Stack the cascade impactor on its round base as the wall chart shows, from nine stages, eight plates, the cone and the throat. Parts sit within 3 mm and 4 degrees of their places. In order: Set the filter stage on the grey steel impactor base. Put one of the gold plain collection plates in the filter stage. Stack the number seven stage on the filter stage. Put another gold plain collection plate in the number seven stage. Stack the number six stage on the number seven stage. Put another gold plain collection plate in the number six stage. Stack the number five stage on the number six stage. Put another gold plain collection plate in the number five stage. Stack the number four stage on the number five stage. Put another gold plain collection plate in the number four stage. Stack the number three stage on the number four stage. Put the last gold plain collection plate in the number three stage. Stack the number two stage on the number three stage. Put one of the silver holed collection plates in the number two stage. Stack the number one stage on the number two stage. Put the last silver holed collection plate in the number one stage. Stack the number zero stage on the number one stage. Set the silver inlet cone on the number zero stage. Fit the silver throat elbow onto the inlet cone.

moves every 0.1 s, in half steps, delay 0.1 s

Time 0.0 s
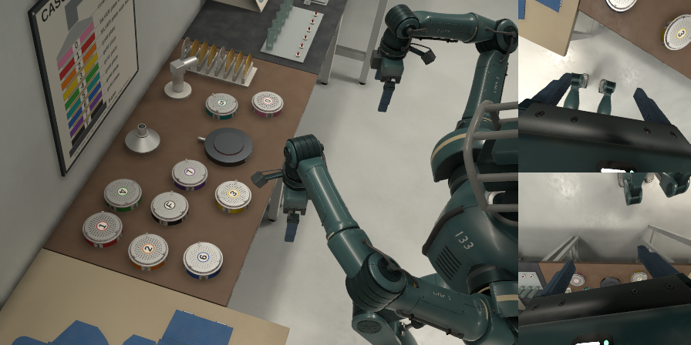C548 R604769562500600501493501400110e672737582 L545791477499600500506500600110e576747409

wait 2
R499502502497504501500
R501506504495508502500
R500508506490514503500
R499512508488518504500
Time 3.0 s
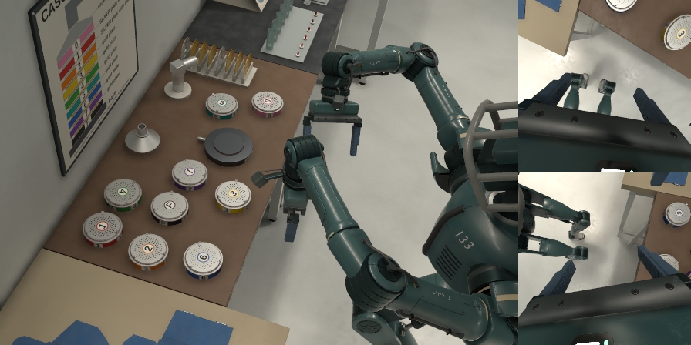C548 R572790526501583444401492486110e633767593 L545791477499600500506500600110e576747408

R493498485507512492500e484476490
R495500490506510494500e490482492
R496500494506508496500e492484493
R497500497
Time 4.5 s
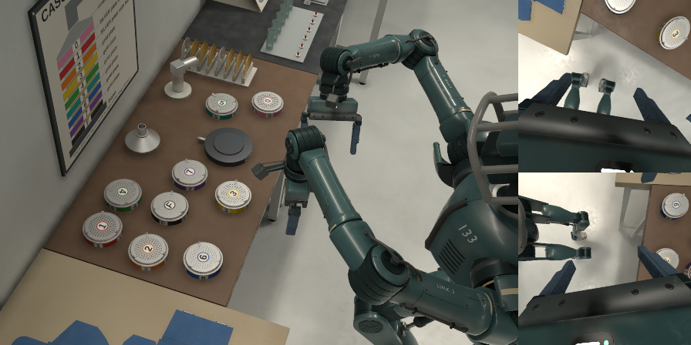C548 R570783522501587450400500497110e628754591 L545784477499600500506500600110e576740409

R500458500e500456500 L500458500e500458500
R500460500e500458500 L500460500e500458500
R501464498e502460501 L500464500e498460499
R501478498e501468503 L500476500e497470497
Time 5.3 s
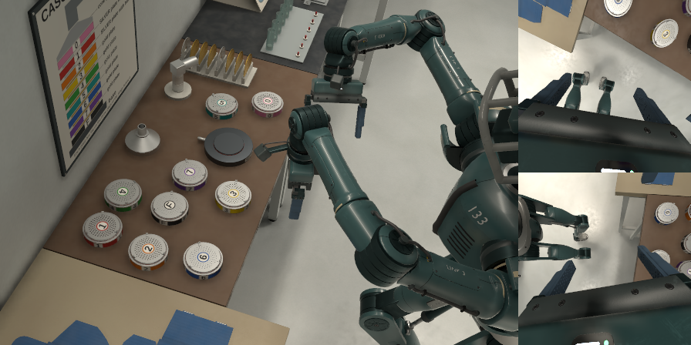C548 R570769522501587450400500497110e628741591 L545770476499600500506500600110e576726408

hold
B501499500
B504496500
B509492500
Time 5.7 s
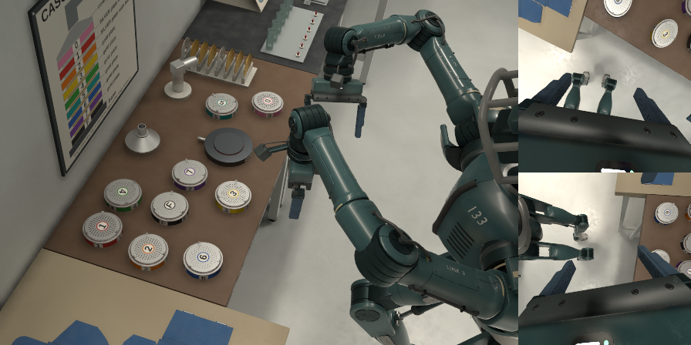C548 R569769523501587450400500497110e628741591 L545770477499600500506500600110e576726409

B514487501
B519482501
B524478501
R499500502 B528474501
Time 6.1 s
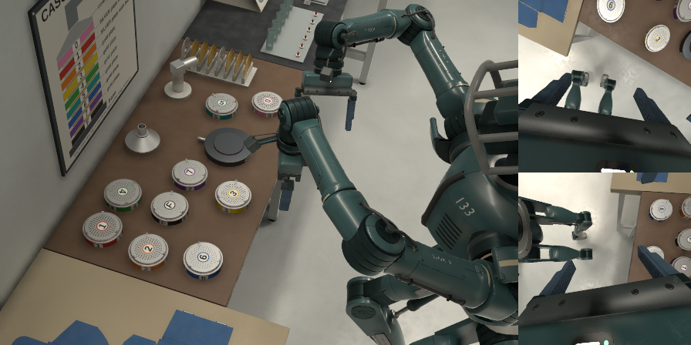C548 R563769529501587450400500497110e623741596 L539770483499600500506500600110e571726414

B531471501
B534468502
B536466502
B538464502
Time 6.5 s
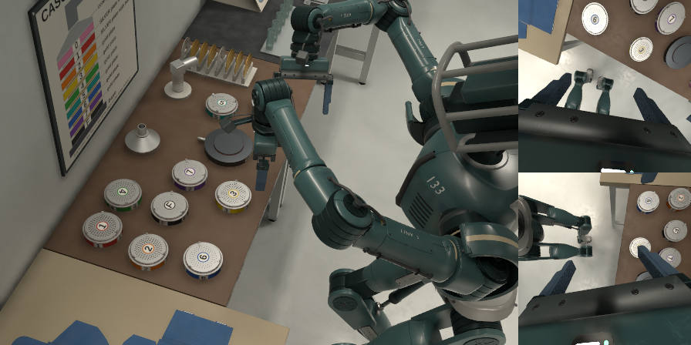C548 R550769542502587450400500496110e610741609 L526770496499600500505500600110e559726427

B540463501
B540463502
B540463502
B539463502
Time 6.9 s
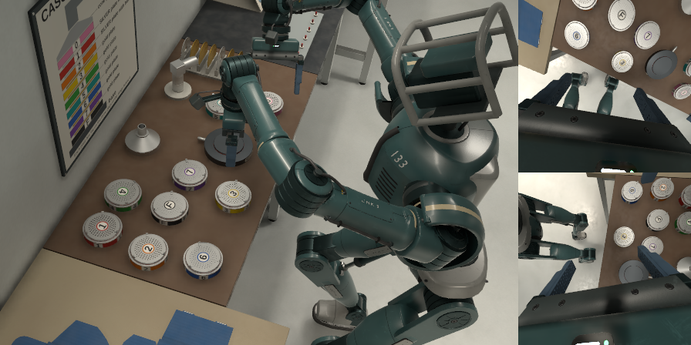C548 R533769559502587450400500496110e593741626 L509770513499600500505500600110e543726443

B538465501
B536467501
B533469501
B530472502
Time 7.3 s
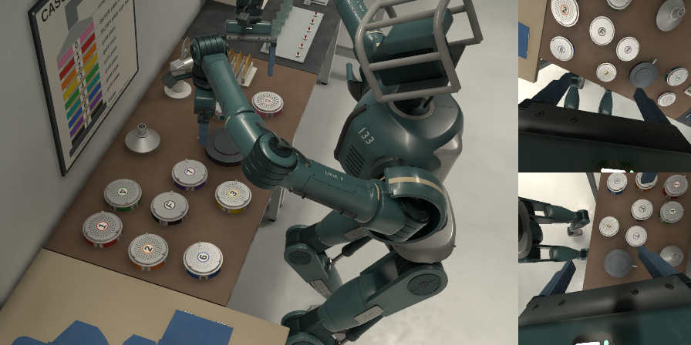C548 R519769573502587450400500496110e577741642 L496770526499600500505500600110e527726459

B527475502
B522479501
B518483500
B513488500
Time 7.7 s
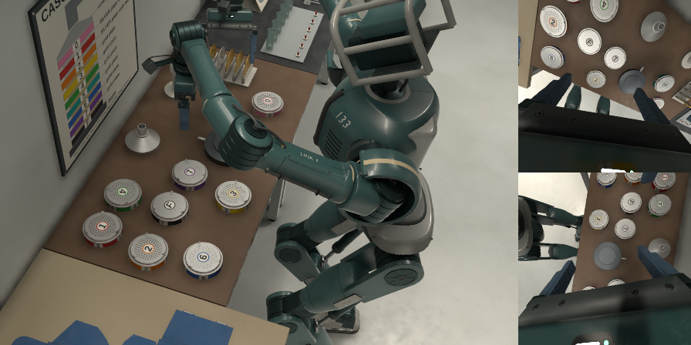C548 R506769585502587450400500495110e565741653 L483770538499600500504500600110e516726470

B508492501
hold
hold
hold
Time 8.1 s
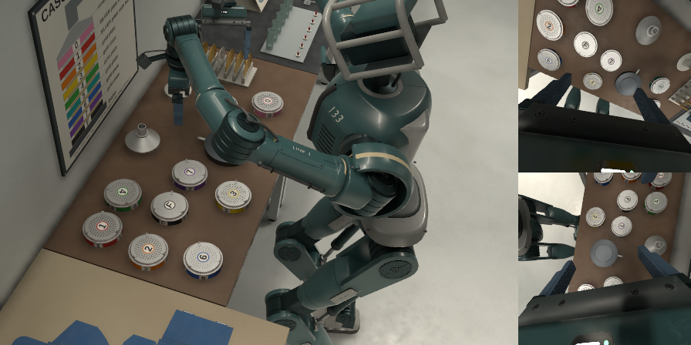C548 R504769588503587450400500495110e561741657 L481770541499600500504500600110e513726474

hold
hold
hold
hold
R490506475 L509504469501496503500
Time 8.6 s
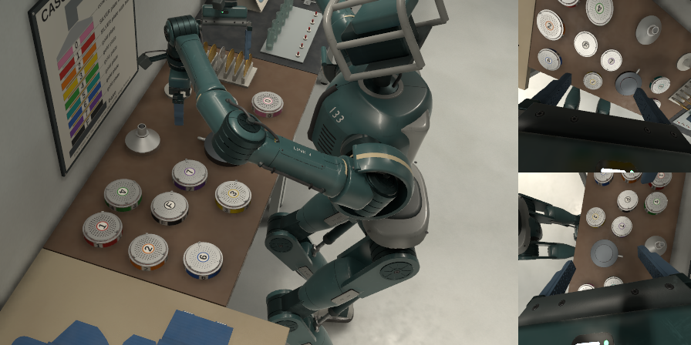C548 R504769587502587450400500495110e561741657 L481770541499600500504500600110e513726474

R479514450500498500500 L515508438502492505500
R472530427500496500500 L521510410504490508500
R468544421500496500500 L524512398504488508500
R468556421500494500500 L526512393504486508500
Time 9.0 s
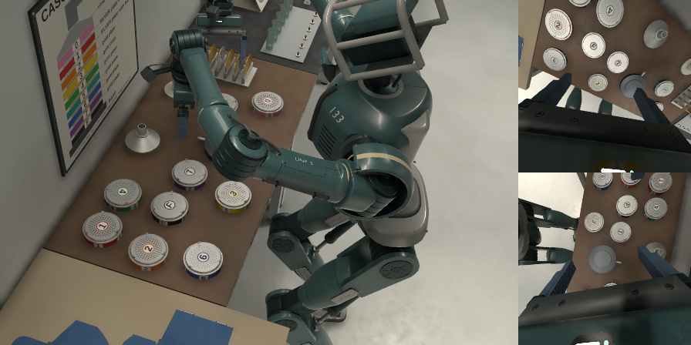C548 R500772578503587450400500493110e554739653 L483772529495600502499498600110e514726459

R469562424500494500500e438498458 L525512392506486508500e542508383
R470566426500494500500e439502456 L526512393506486508500e551512389
R470570428499494502500e442510453 L526512393504488508500e557518395
R471572431499494502500 L526512393504488508500e566526400
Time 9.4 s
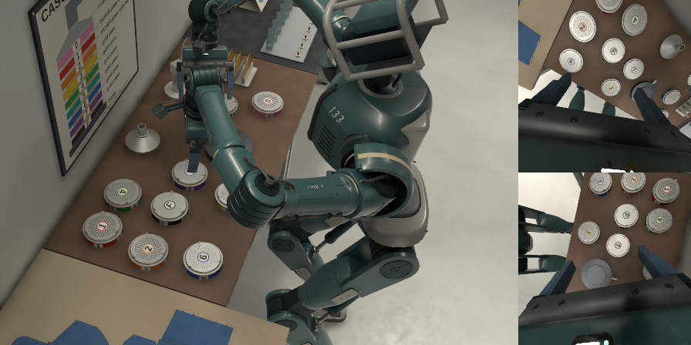C548 R493785562506587451401500489110e540739644 L489774506488599505489493599110e523728434

R472572433500496500500 L526512393504486508500e573532405
R472574435498496499500 L526512393504486506500e581534412
R472576435498494499500 L525512392504486508500
R473576436499494502500 L525512392504488508500
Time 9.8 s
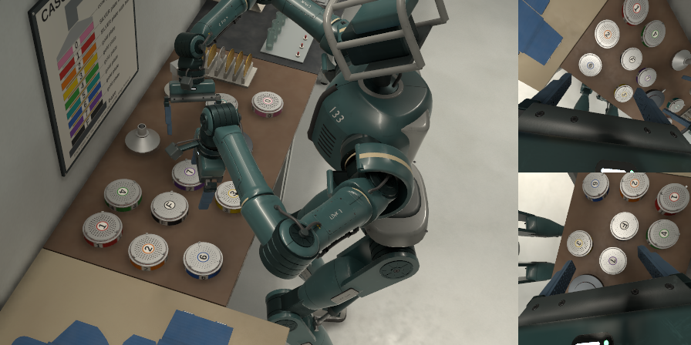C548 R486801547508587451401500485110e528744632 L494777483482598507480489597110e539735413

R473574436499494502500 L526512393504488508500
R473576436499494502500 L526514393504486508500
R475574438500496500500 L525512392504486508500
R478564448 L525512392504486508500
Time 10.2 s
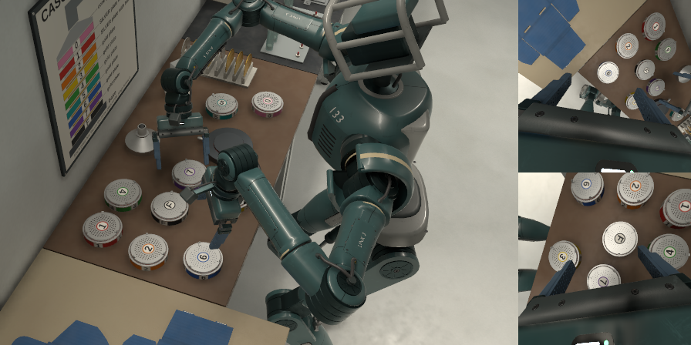C548 R481816535510587451402500480110e518753618 L499779462475597508473485595110e560747399

R483550458499498502500 L526512393504486508500
R489528477499498502500 L526512393504486508500
L524512394506488508500
L521510408504488508500e575546505
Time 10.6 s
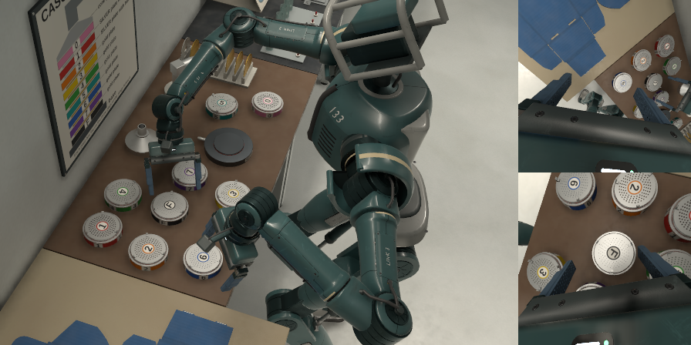C548 R477829524511587451402500478110e514760608 L505782436468594509463479591110e582759394

L517508426502490507500e552536508
R500500500 L510504459e526522505
hold
L500500500
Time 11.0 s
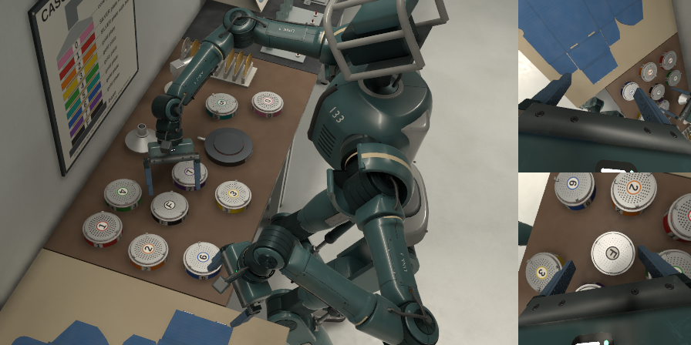C548 R477829524511587451402500478110e514760608 L509784420463592509459475587110e594766395

hold
R499502497
R490522486502500501500
R483544477503500499500
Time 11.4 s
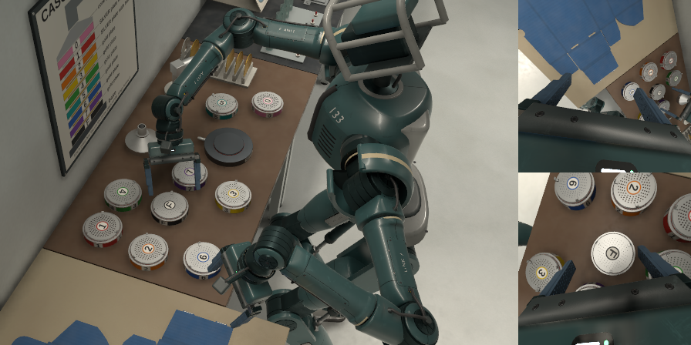C548 R477829524511587451402500478110e514761608 L509784420463592509459475588110e594766395

R486558480
R493558491e500528477
R499544497
R500526500 L500500500
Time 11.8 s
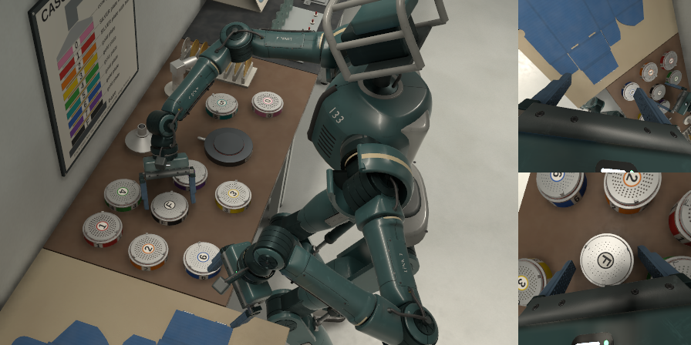C548 R474840520512587452402501478110e513767601 L509784420463593509459475588110e594766395

hold
R500504500
R500500500500500500478
hold
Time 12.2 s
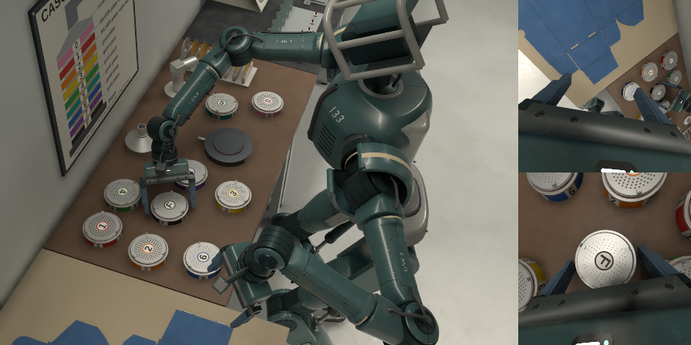C548 R474843520511587452402501478110e513769600 L509784420463593509459475588110e594766395

hold
R500500500
hold
hold
R500488500
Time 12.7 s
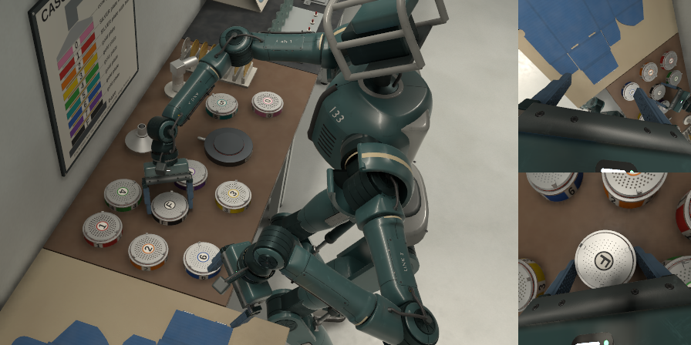C548 R474843520512587452402501478097e513769600 L509784420463593509459475588110e594766395

R501474503
R506454515500496500500
R512442532500490500500
R519442555499484502500
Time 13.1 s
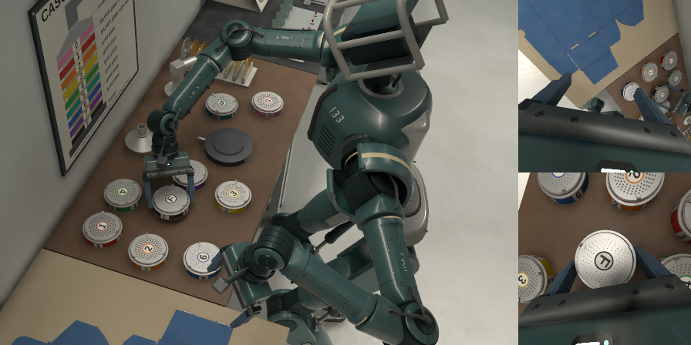C548 R475837522512587453403501476097e513766602 L509784420463593509459475588110e594766395

R527454575500478500500
R533468588498476499500
R534478590498476499500
R536488591500476500500
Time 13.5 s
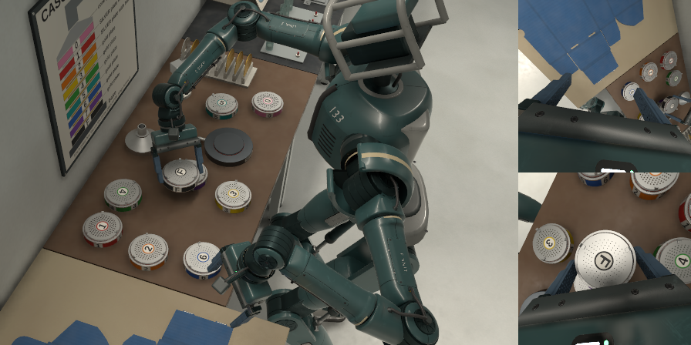C548 R480828536518587454407500463097e517760616 L509784420463593509459475588110e594766395

R536494593500476500500e533488562
R536500593501476498500
R536504593501476498500
R536508593500476500500
